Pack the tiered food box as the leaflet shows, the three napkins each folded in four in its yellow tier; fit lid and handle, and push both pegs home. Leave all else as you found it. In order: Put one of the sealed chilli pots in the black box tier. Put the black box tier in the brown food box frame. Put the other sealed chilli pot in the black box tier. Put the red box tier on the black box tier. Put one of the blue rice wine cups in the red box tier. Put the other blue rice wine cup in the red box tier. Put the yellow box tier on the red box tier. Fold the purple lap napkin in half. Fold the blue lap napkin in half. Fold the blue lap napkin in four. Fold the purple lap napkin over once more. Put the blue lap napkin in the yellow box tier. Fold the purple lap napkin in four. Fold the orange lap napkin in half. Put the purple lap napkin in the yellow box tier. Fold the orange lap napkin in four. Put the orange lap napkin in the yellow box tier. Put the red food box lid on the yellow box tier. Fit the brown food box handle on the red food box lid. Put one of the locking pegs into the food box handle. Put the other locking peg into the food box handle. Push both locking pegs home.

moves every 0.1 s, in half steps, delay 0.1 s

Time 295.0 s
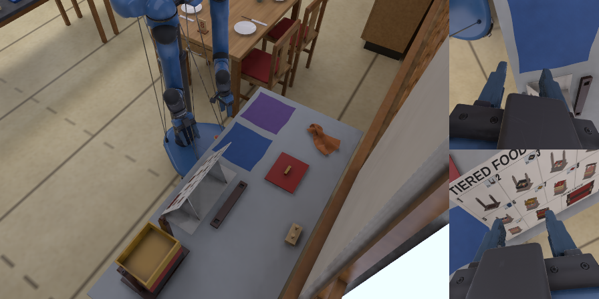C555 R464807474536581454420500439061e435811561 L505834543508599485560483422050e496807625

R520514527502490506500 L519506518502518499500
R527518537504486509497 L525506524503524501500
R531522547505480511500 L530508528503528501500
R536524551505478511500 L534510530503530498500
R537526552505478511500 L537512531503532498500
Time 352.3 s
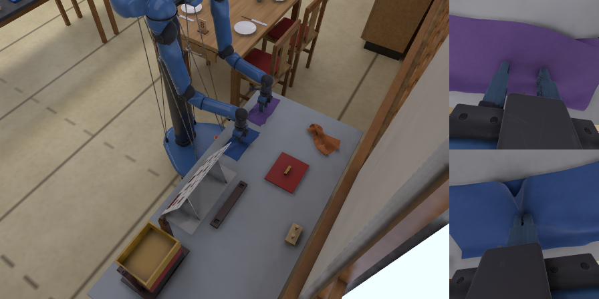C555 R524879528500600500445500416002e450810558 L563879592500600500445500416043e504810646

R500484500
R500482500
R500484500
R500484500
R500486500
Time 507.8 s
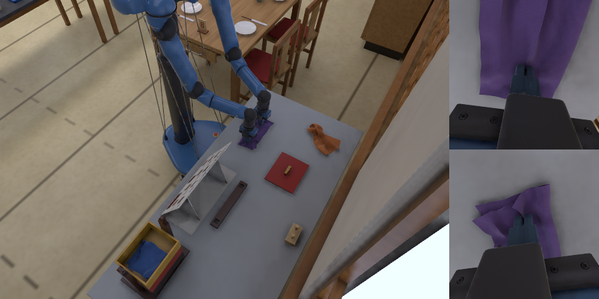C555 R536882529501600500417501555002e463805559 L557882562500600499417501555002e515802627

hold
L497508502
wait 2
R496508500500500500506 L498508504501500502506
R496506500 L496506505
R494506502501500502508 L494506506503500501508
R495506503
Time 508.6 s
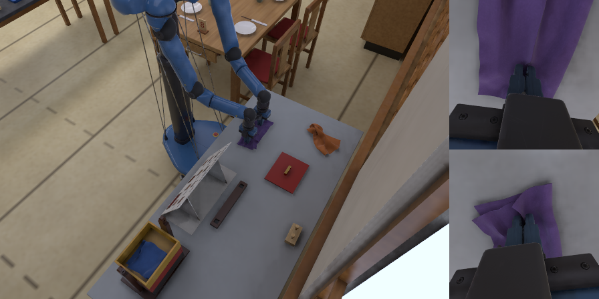C555 R535882530501600500417501555010e463806559 L557882563500600500417500555009e515802627

R493506504500500500504 L495506503500500500504
L494506506
R494506502501500502505 L494506506501500502505
R494506502 L494506506
R495506503500500500504 L493506504500500500504
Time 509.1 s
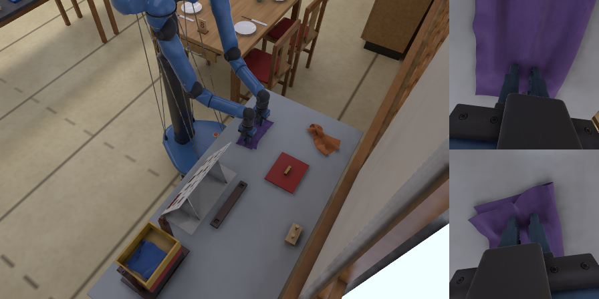C555 R534882530500600500417500555018e462806559 L556882564500600500417500555018e514803628

R493506504 L493506504
R493506504500500500504 L494506506501500502505
R494506502 L494506506
R494506502501500502504 L494506506500500500504
R494506502
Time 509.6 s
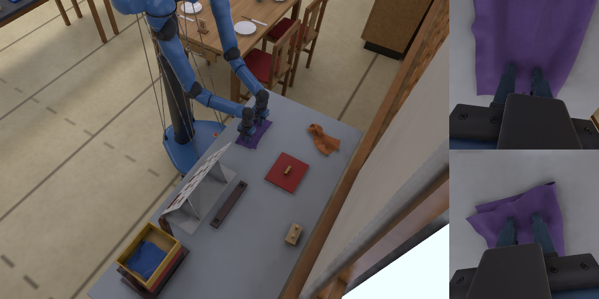C555 R533882531500600500416501555030e460807560 L554882564500600499417501555029e512803630

R495504503 L495506503
L495506503
hold
R497506499
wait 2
R498502501 L498500504
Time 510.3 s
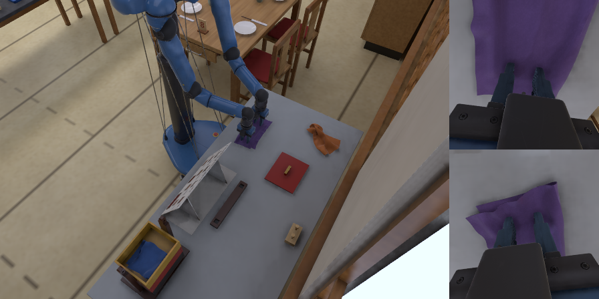C555 R533882531500600500416500555030e460807560 L554882565500600499417501555029e512804630

R498496501 L498496504
R500490500 L500490500
R501482497 L502484499
R499478498 L500480500
R496476498500498500500 L501478502500498500500
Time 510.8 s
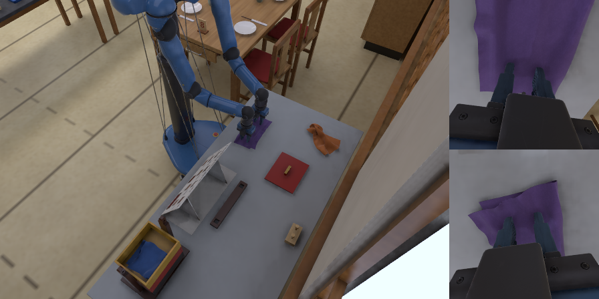C555 R532879531500600500416500555030e459807560 L554879565500600500417500555030e512804631

R495474492500494500500 L503478505501490502500
R490472485500492500500 L509476506501484502500
R487468480500488500500 L513474509500476500500
R486468478500486500500 L515474512502472499500
R484470479500488500500 L515474512502472499500
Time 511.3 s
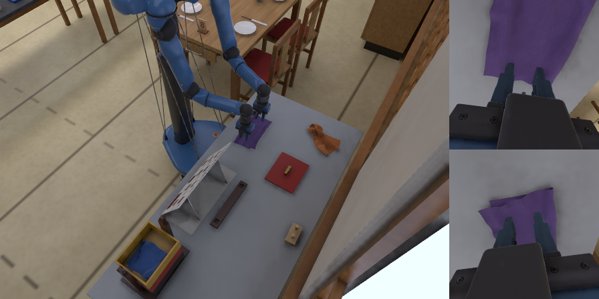C555 R530870527501600500412501547030e457808560 L557872567500600500408500540030e512805633

R486472481500488500500 L514476510500474500500
R489478483499490503500 L510484508501480502500
R493484488499492503500 L508488505501486502500
R497492492500496500500 L506494501500492500500
L501498502
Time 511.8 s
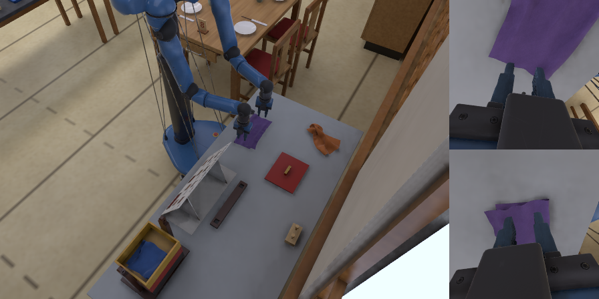C555 R527865523500600500408500540030e456808559 L559867569499600500403499523030e513804633

hold
hold
R508502502500502500500 L502502496500506500500
R518506503500502500504 L509506492500510500504
R525512503501504502500 L514510489501514502500
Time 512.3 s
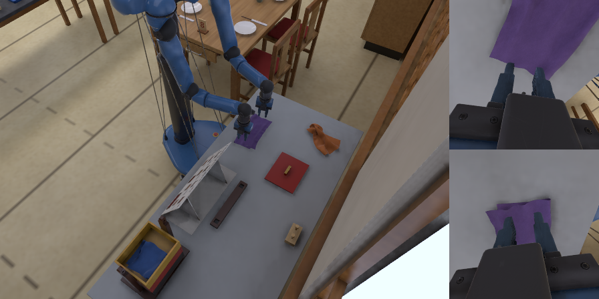C555 R528865523500600500409500541030e456808559 L560868568499600500403499526030e513804633

R531514504501506502506 L516512485501520502506
R538516504501506502500 L520514483500522500500
R541518505500506500500 L522516482500524500503
R542516507500506500500 L520518483499524503500
R542516507501506502504 L518518484498524501500
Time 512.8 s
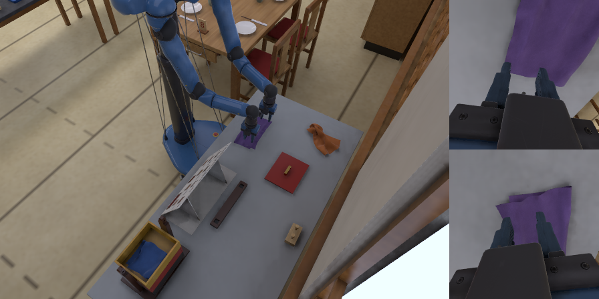C555 R539870524498600501411498546036e467804556 L565872563498600501412497547039e519800625

R536520505501506502500 L513520487500518500500
R528524504500506500500 L509520492500510500500
R517524501 L504518495
R506520501 L502514499500502500500
R501518502 L500512500
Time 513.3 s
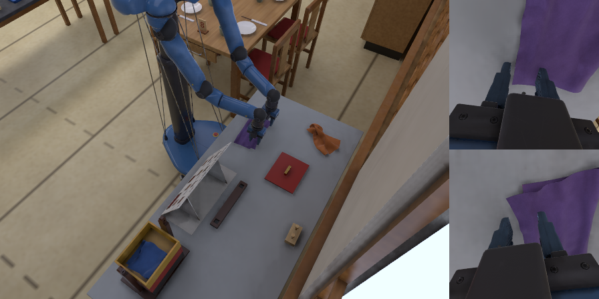C555 R546877525498600501413497549040e475799554 L568878561498600502417497555039e523796621

R500516500 L498512501
R500514500 L498512501
R500512500 L500510500
R500510500 L500508500
R500508500 L500506500
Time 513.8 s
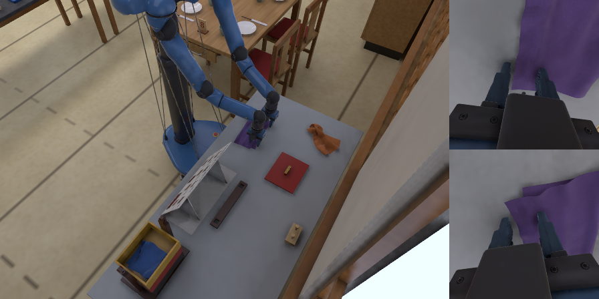C555 R546881525498600501413497549040e476799553 L567881561497600502417497555039e523796620

hold
hold
hold
L500502500
R500504500 L500506500
R500506500 L500506500
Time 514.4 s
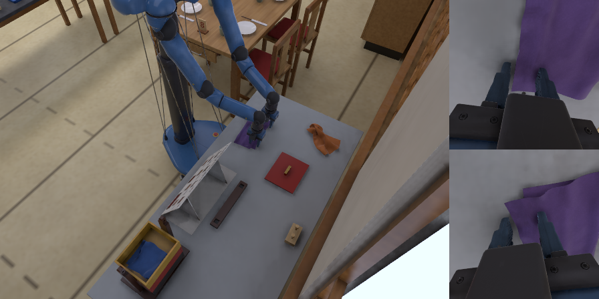C555 R546881525498600501413498549040e476799553 L567881561498600502417497555039e524795620

R500506500 L498508501
R500506500
hold
R500508500
hold
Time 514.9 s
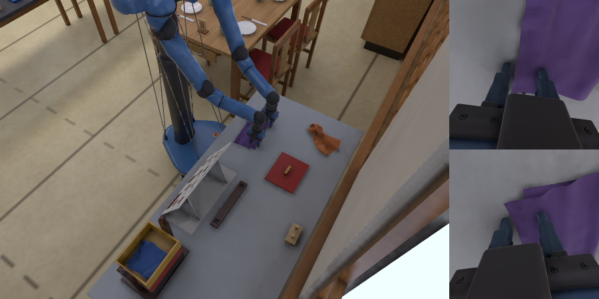C555 R546882525498600501413498549040e477798553 L568882561498600502417497555039e524795619

R498506501500500500496 L498508501500500500497
R497506502 L497508502
R495506503500500500492 L495506503500500500492
R493506504 L495506503
R493506504500500500488 L495506503499500498495
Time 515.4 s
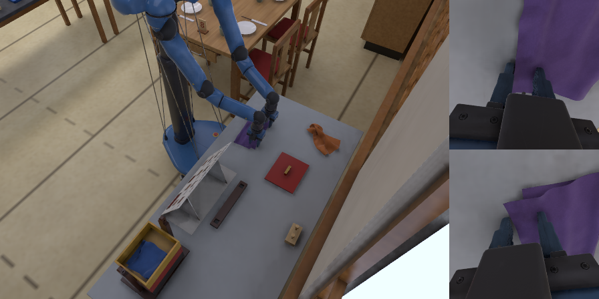C555 R545882526498600501413497549032e476799553 L567882561498600502417497555031e523795620

L493506504
R497506502500500500495 L495508503500500500496
R495508503 L496508505
R494508502500500500496 L496508505500500500495
R492508503 L494508506
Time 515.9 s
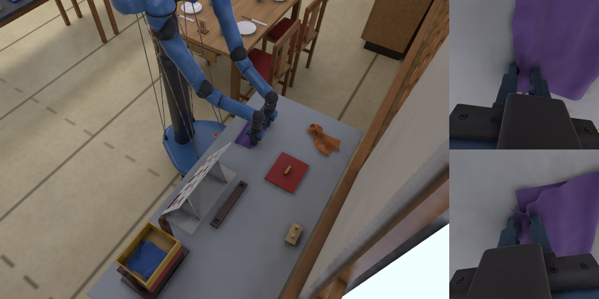C555 R545882526498600501413498549018e475799554 L566882562498600502417498556017e522797621

R493508504500500500495 L494508506501500502496
R493508504 L493508504
R495508503501500502497 L495508503500500500496
R492508503 L494508506
R492508503500500500496 L494508506500500500497
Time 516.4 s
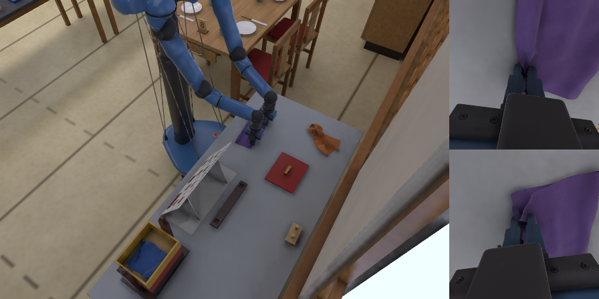C555 R543882527498600501413498549011e474800555 L565882563498600501417498556009e521798623

R493508504
R493508504501500502495 L496506505501500502495
R492510503501500502495 L494506506
L493508504
R492508503
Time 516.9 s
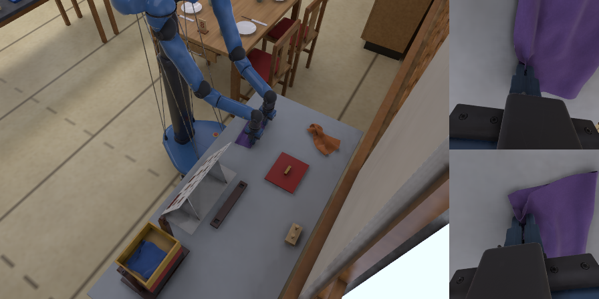C555 R543882527498600501413498549008e473801555 L564882563498600501417498556002e520798624

L498508504
hold
hold
hold
R496506500 L496504505
R492500503 L493498504500498500500
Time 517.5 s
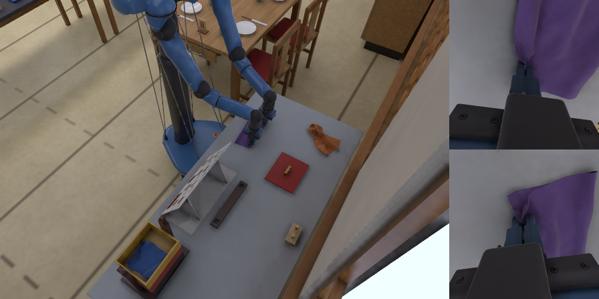C555 R542882528498600501413498549008e472801555 L564882564498600501417498556002e520799624

R490494504 L490492504
R490488504 L490486504
R488482503499502498500 L489482505499500498500
R486480504 L489480505
R489480505 L489482505
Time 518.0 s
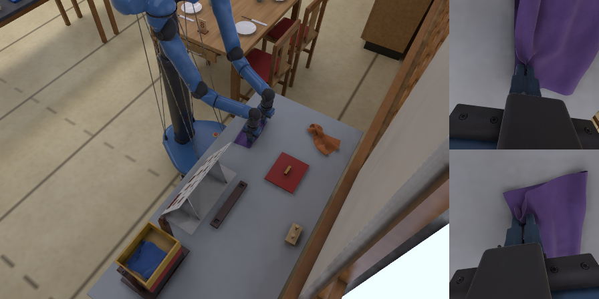C555 R540879528499600501413499550008e468803557 L561878564499600501416499555002e517801627

R490484504500500500500 L492484503499500498500
R494488502 L494488502
R496490500 L495490503
hold
hold
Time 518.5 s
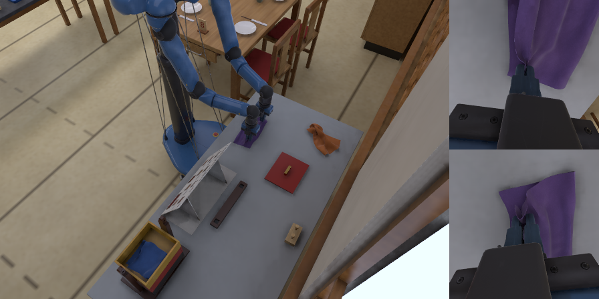C555 R538875529499600500413499550008e465805558 L559875565500600500416500555002e514803630

L500500500
hold
R498500501
R495496503499500498500 L497496502499500498500
R492492505498500497500 L490494504
R488490507498500497500 L485490507498500497500
R484488508498500497500 L485488510497500495500
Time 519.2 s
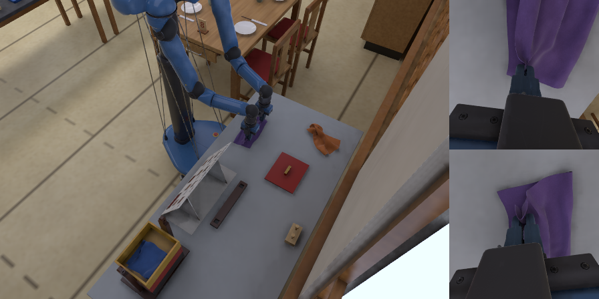C555 R537874530500600500413500550008e463806559 L559874566500600500416500555002e513804631

R482486509497500495500 L482486509497500495500
R480484510497500495500 L479484511497500495500
R480484510497500495500 L479484511497500495500
R479484511497500495500 L480486510497500495500
R479484511497498495500 L480486510497500495500
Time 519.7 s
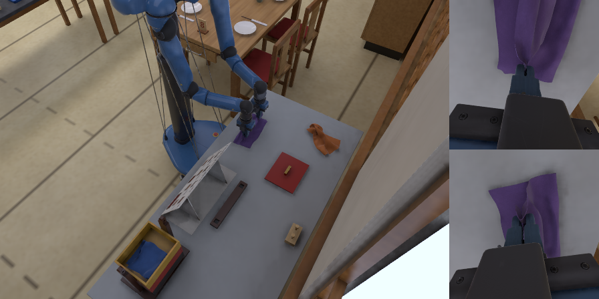C555 R532870532505600497413506550008e455808563 L553870568505600496417506555002e507807638

R480484510497498495500 L479484511497500495500
R480484510497500495500 L479484511497500495500
R482484509497500495500 L481486512
R490492504499500498500 L489492505
R501502497503500505500 L498500497502500503500
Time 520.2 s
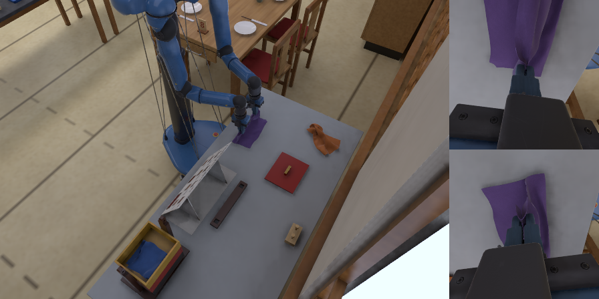C555 R527866535510599494413512549008e446810566 L548866572509599494417511555002e502809644

R509510492505500508500 L509510492504500507500
R514514489505500508500 L514514489505500508500
R516514488505500508500 L514514489506500510500
R514512489505500508500 L514512489506500510500
R512512490505500508500 L515512490505500508500
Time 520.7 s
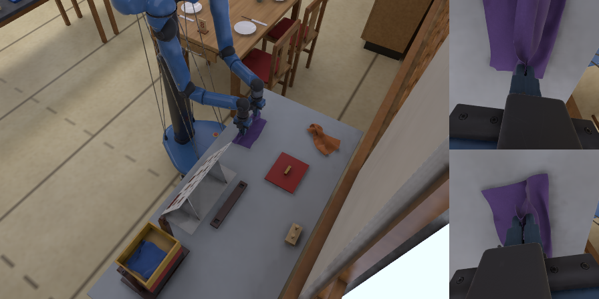C555 R529868533504600498413504549008e452809563 L550868569503600498417504555002e506807639

R512512490505500508500 L514512491505500508500
R512514490505500508500 L512514490505500508500
R514514491505500508500 L512514490504500507500
R512514493504500507500 L512514493503500505500
R507514493503500505500 L508514495503500505500
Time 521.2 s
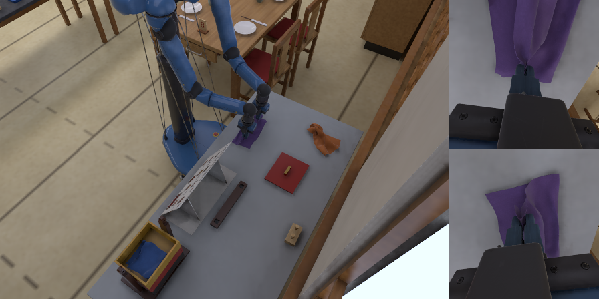C555 R533872530495600504413493549008e463805558 L554872566495600504417493555002e513803630

R506514494502500503500 L507514496503500505500
R507512496502500503500 L504514495502500503500
R505514497502500503500 L502514496502500503500
R505514497502500503500 L505512497502500503500
R504512495 L507512496
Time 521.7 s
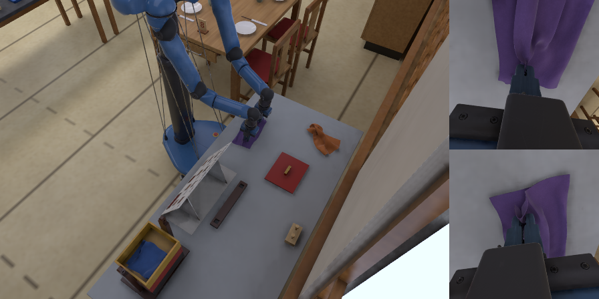C555 R535877529491599506413489549008e468803556 L555877565490599506417489555002e517800625

R504510495501500502500 L505512497501500502500
R503508498 L503508498502500503500
R502506499501500502500 L502506499
R500504500
hold
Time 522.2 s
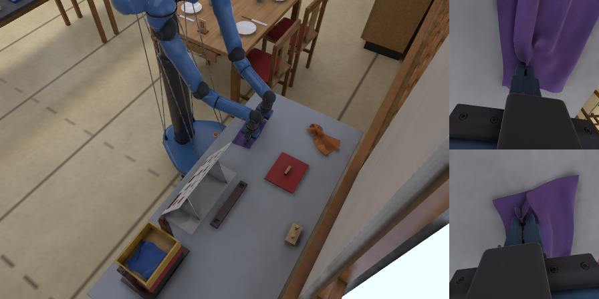C555 R536879528489599507413487548008e471802554 L557879564488599508417486555002e519798623

hold
R500498500500504500504 L501500502499500498510
R502498499499506498510 L503500501498500497511
R502498499497508499500 L503500498497500495500
R502500499497508499500 L507498496496500493516
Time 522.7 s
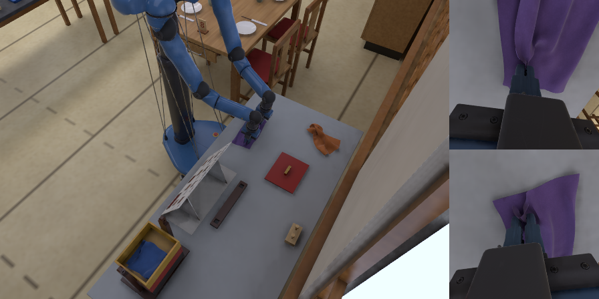C555 R536879528490599508415487550017e471802554 L557879564490599507417488555002e519799623

R503500498497506495495 L508500495495500492500
R505500497496504493491 L508500495495500492500
R507500496496502493491 L512500493495500492500
R508500495495502492500 L515500490495500492500
R509500492496500493512 L515500490496500493500
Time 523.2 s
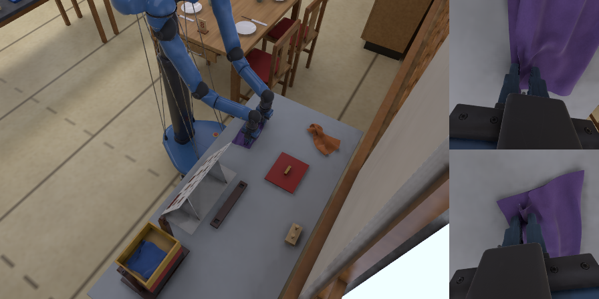C555 R537879527495600504417494555007e468803556 L560879562498600501417497555018e517800625

R512500493496500493500 L517498489497500495506
R514500491497500495500 L515494490498496497500
R514500491495500496508 L513486494498490497513
R514498491497500495500 L509478499500482500500
R512496493497500495503 L503474505502476503504
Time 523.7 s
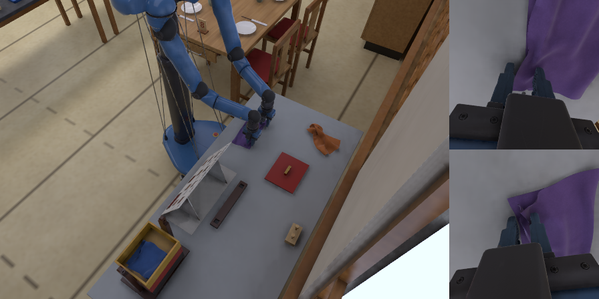C555 R540879525500600500417500556021e469803555 L564878560502600499415502552031e518800624

R509490492497498495500 L499476510501470502500
R507484493498498497505 L496484512501466502500
R501478494499496498500 L494490513501466502500
R498474494500496500500 L493494511500466500500
R493476493500496500500 L492496514500466500500
